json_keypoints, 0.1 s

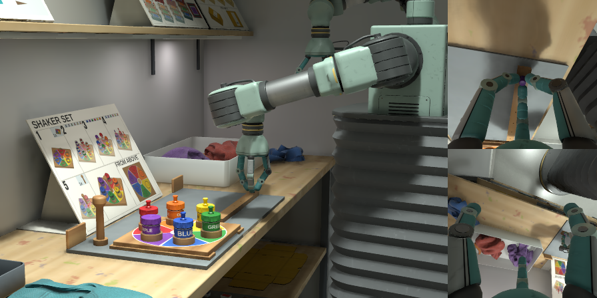R 408 -326 306, 0 0 -100, 0 100 0, 142, tips 0 -82 147, 71 41 147, -71 41 147. L 463 26 39, 0 0 -100, -64 -77 0, 13, tips 0 14 147, 12 -7 147, -13 -7 147. Base. Camera -368 1642 447, 49 -86 -16, -87 -50 0
{"right": {"points": [408.4, -326.4, 425.7, 408.2, -407.2, 305.5, 408.6, -245.1, 305.8], "thumb": [0.0, -81.8, 146.7], "index": [70.7, 40.8, 146.7], "middle": [-70.7, 40.8, 146.7]}, "left": {"points": [463.1, 25.9, 159.0, 452.5, 13.4, 39.0, 473.5, 38.4, 39.0], "thumb": [0.0, 14.2, 146.8], "index": [11.9, -7.0, 146.9], "middle": [-13.0, -7.2, 146.6]}, "base": [0.0, 0.0, 0.000]}

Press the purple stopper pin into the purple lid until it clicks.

{"right": {"points": [408.6, -326.5, 425.6, 408.2, -407.4, 305.5, 408.6, -245.3, 305.6]}, "left": {"points": [463.3, 25.8, 159.4, 456.7, 18.2, 39.4, 469.6, 33.5, 39.4], "thumb": [0.0, 9.2, 146.8], "index": [6.9, -4.0, 146.9], "middle": [-9.8, -5.8, 146.6]}, "base": [-0.1, 0.0, 0.000]}
